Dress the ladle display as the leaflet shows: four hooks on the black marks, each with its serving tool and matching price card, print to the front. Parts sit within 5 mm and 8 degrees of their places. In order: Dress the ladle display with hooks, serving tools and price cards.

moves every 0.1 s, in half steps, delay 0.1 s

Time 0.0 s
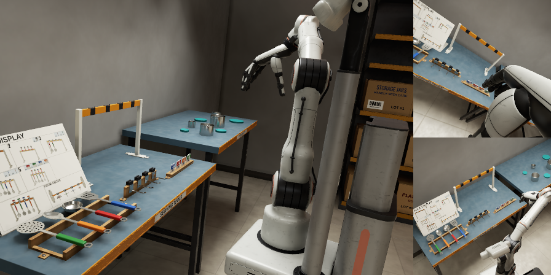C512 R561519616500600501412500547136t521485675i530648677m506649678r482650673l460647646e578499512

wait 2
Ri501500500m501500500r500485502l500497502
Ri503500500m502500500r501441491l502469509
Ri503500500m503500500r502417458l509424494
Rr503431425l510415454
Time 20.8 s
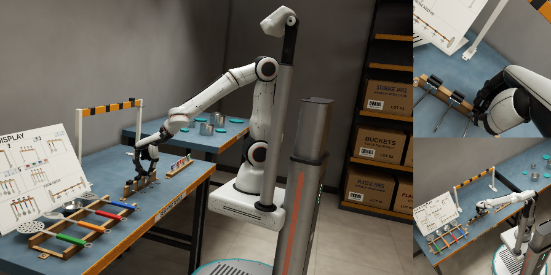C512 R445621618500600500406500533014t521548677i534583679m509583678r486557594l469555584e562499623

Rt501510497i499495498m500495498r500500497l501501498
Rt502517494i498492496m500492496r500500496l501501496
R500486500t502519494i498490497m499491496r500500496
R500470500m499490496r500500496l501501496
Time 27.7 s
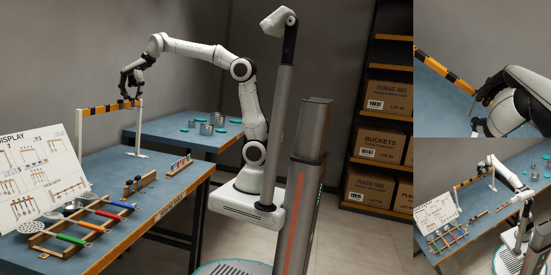C512 R417548674503600504406501535036t521538677i534595678m509595678r486557593l470556583e541502633

R550552425
R536558415497500499500
R528558412
R524558413
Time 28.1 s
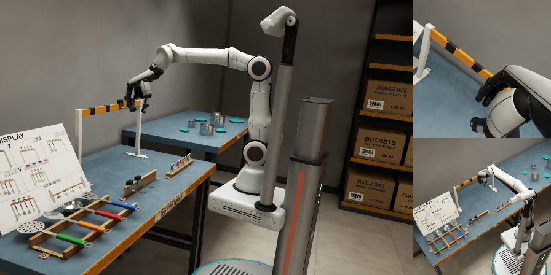C512 R426560657502600503406500534036t521538677i534595678m509595678r486557594l469555585e558499626

R523560411
R523560410498498501500
R523560411496498501500
R524558413
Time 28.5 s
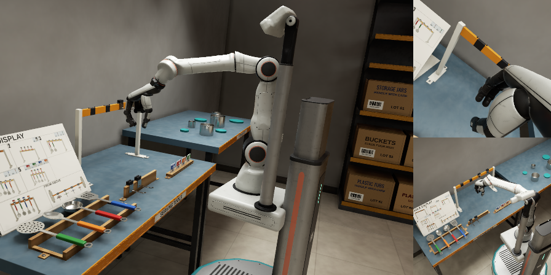C512 R431573637501600503406500533036t522538677i534595678m509595678r486557594l469555585e565499624

R524558413
R523558411496500501500
R522560414
R522568418
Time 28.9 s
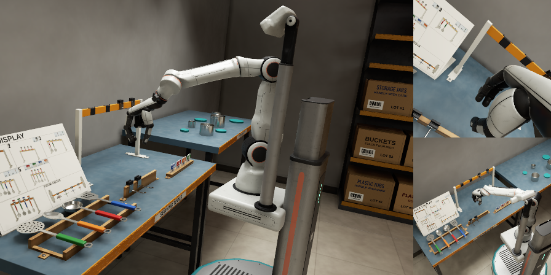C512 R437588615500600502406499534036t522538677i534595678m509595678r486557594l469555585e568499624

R519574428
R514582447
R509584469
R506572487496498501500
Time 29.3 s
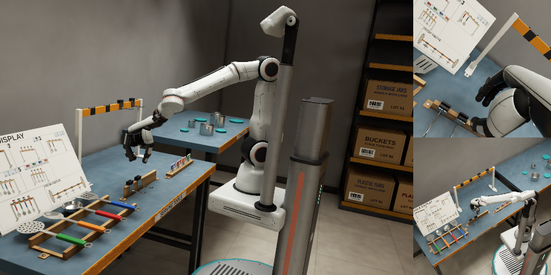C512 R439604604500600502406500533036t522538677i534595678m509595678r486557594l469555585e564499623

R505552496
R503524501
hold
R501498502
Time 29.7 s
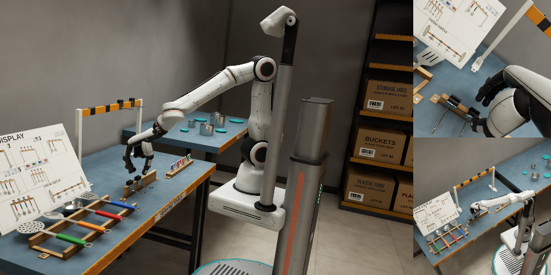C512 R440614602500600500405500532036t522538677i534595678m509595678r486557594l469555585e559499622

hold
R501500502t500503500i500498500m500496499
R501514504t500505500i500496500m500494499
R503530503t500505500i500496500m500494500
R503532501t500505500i500496500m500495500
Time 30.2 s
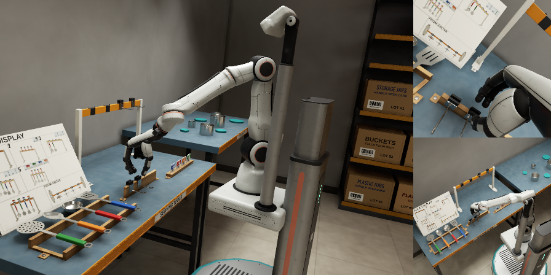C512 R440616602500600500405500533029t522541677i534592678m509590678r486557594l469555585e558499622

R503526501t500504500i500496500m500495500
R501514502t500504500i500496500m500495500
Rt499504500i500495500m500495500
Rt499504500i500495500m500495500
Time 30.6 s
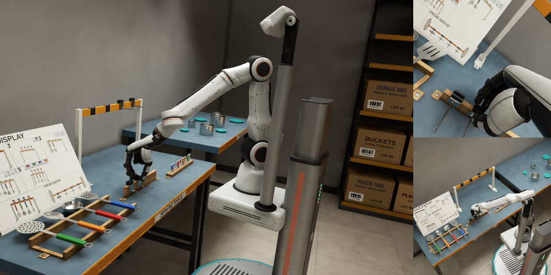C512 R440621602500600500405500533018t522546677i534587678m509584678r486557594l469555585e555499621

Rt500505500i500495500m500499500
Rt500500499i500495500
Rt500502499i500499500m500498499
Rt501509498i499497499m500494498r499501498l501500498
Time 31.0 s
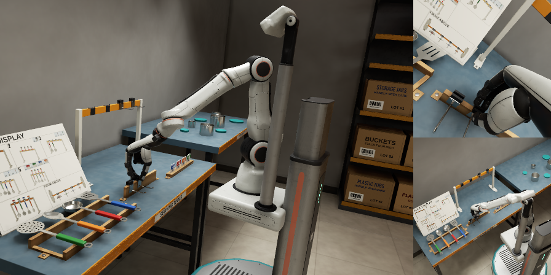C512 R439621602500600500405500533014t521548677i534583679m509583678r486557594l469555585e555499621

R503496501t501516495i498494497m500491496r500500496l501501496
R503484501t502520494i498491497m499490496r500500496
R503466501r500500496l501501496
R500440500i499491497m499489496r500500496l501501496
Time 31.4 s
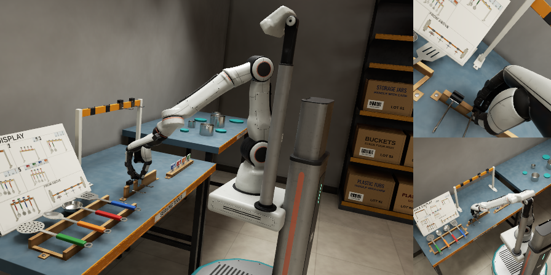C512 R440619602500600500405500533011t521550676i533583678m509582678r486557590l470556581e556499621

R499420503r500500496
R494410511r500501496l500501497
R485404523m499490495r500501496l500501497
R476406537
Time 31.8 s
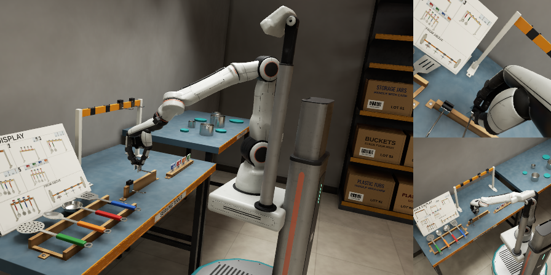C512 R438601604499600500405499533010t522550676i534582678m509582679r486558584l470557576e564499623

R468412549r499501497l500501497
R462420558
R458424564
R457426566t501518494r500502498l500501499
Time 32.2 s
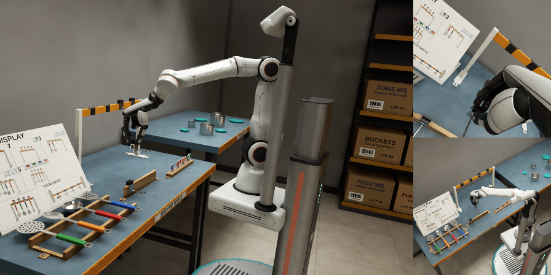C512 R430580617500600500405500533010t522550676i534582678m509582678r486558581l469559573e564499624

R459426565
R458426564
R458426564
R458426564
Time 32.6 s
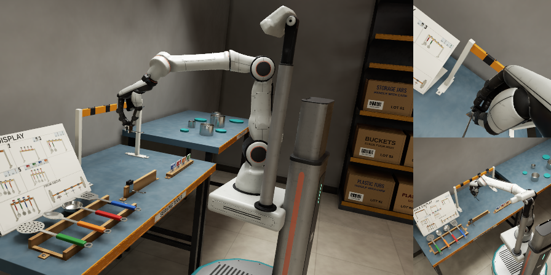C512 R421566629500600500405500532010t521550676i534582678m509582678r486560580l469560572e559499624

R458426564
R456426564
R452432564
R443444559
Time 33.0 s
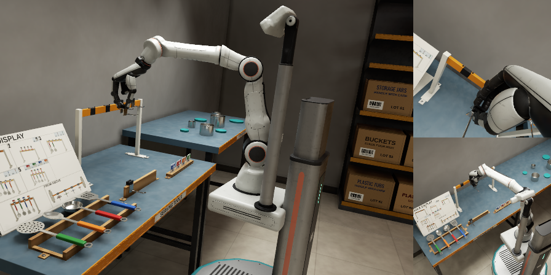C512 R412550643500600500405500532010t521550676i534582678m509582678r486560580l469560572e548500626

R435456553
R433472543
R434482534
R449492524
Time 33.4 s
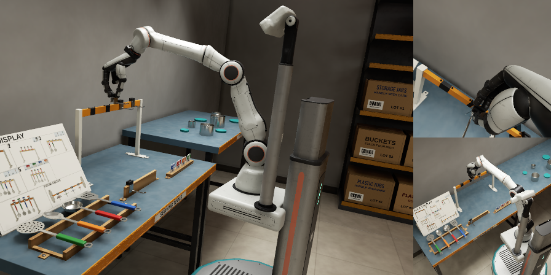C512 R397542653501600500405501532010t521550676i534582678m509582678r486560580l469560572e530506630

R465496516
R485496506
hold
hold
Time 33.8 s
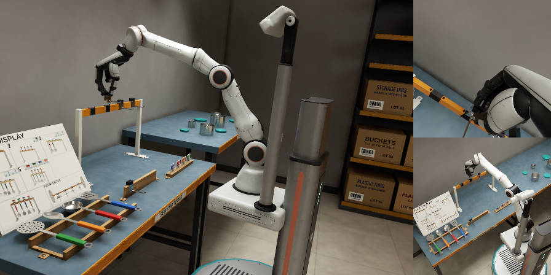C512 R390542656500600500405500533010t521550676i534582678m509582678r486560580l469560572e519512633

hold
R500508500504500499500
R500518500507498497500
R499522498
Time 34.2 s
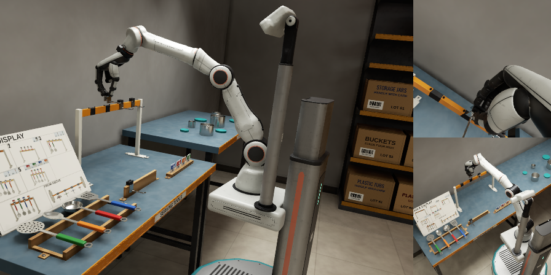C512 R390543656501600502405500532010t521550676i534582678m509582678r486560580l469560572e520512632

R503518501
R501516504
R500512504
R501516502
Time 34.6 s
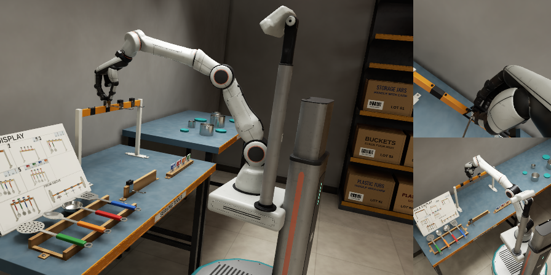C512 R390548656501600504405500532010t521550676i534582678m509582678r486560580l469560572e520511632

R503522501
R504526500
R504522500
R503512501
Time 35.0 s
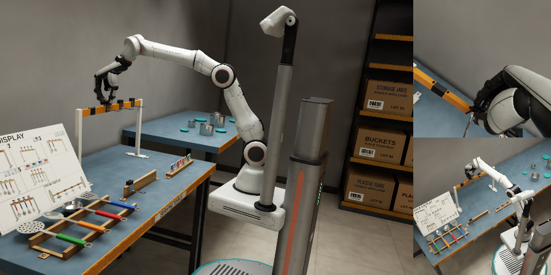C512 R390553656501600504405500532010t521550676i534582678m509582678r486560580l469560572e521511632

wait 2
R503502501t501514496i499494498m500493497r499501500
R503500501t500505499i500498499m500497499r500501500
Rt500499500i500501500m500501500r500499500
Rt500499500i500501500r500499500
Rt500499500i500502500m500502500
Rt500498500i500503500m500502500
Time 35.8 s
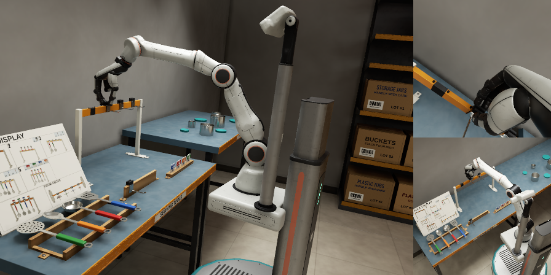C512 R390553656501600504405500532014t521548677i534583678m509583678r486559580l469560572e522511632

Rt500495500i500506500m500507500r500500502l500499502
R503494501t500489499i500510500m500511499r500497504l500500504
R503478501t500492500r500498508l500498505
R506462500m500505500r500499506l501497508
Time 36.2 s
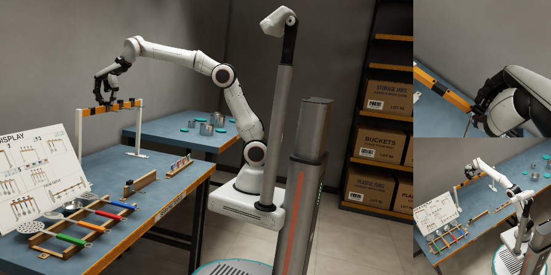C512 R390553656501600504405500532026t521542677i534590678m509590678r486558582l468559574e522511632

R519450495r500500504
R534450489i500501500r500500503l501500503
R554472483r500500503l501500502
R570504477r500500503l501500502
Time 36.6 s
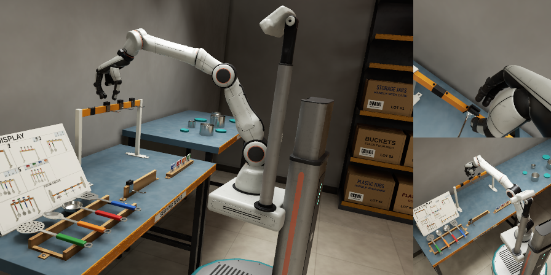C512 R393544655501600504405500532036t521537677i534595678m509595678r486557589l469556582e523510631

R581524464r500500503
R582528451r500500503l500499501
R572532437l500499501
R563536424497500499500
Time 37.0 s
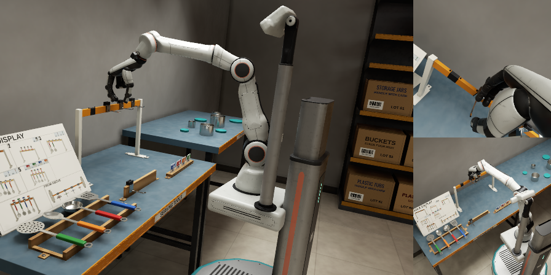C512 R411549646500600504405499532036t521537677i534595678m509595678r486557593l470556584e547501626

R549538416
R539542412
R533548414
R532554417497500499500
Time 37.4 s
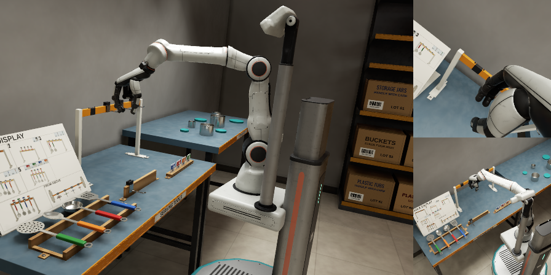C512 R420557629500600503405499532036t521537677i534595678m509595678r486557594l470555585e556499624

R531560419
R528564423
R527570427497500499500
R528574429
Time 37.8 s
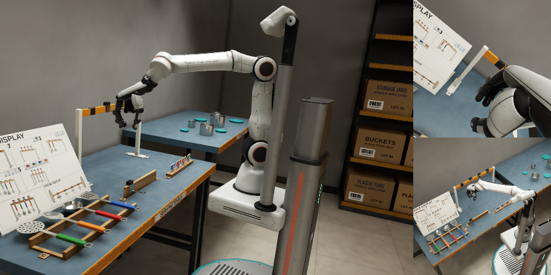C512 R426572609500600502405499532036t521537677i534595678m509595678r486557594l470555585e560499623

R528576433
R525576437496500501500
R522584442
R520588452
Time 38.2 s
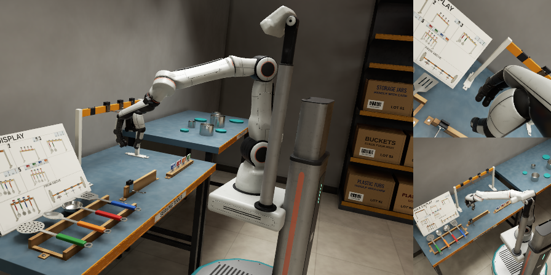C512 R431587596500600502405500533036t521537677i534595678m509595678r486557594l470555585e559499622

R515588466
R512584480
R505568492
R504548499
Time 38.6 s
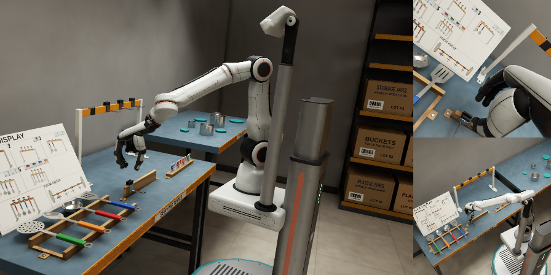C512 R434607587500600501405500533036t521537677i534595678m509595678r486557594l470555585e553500619

R503524501
hold
hold
hold
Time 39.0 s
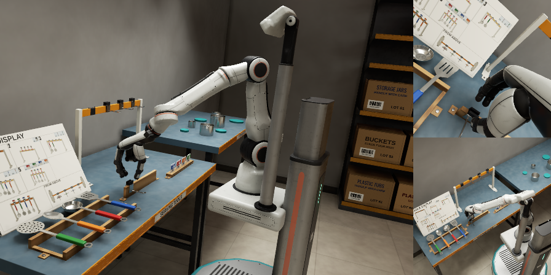C512 R434614587500600500405500532036t521537677i534595678m509595678r486557594l470555585e551500617

hold
hold
R499498503
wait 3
R504516500t501506500i500496500m500495500
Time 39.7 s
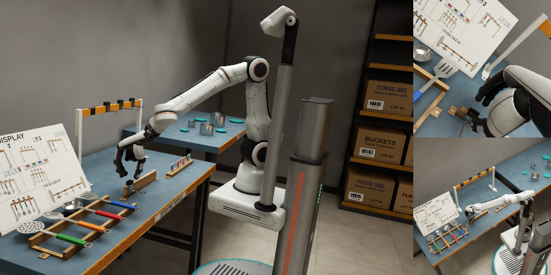C512 R434613587500600500405500532036t521537677i534595678m509595678r486557594l470555585e551500617

R504532500
R504534500t500506500i500496500m500495500
R503524501t500505500i500496500m500495500
R503514501t500504500i500496500m500495500
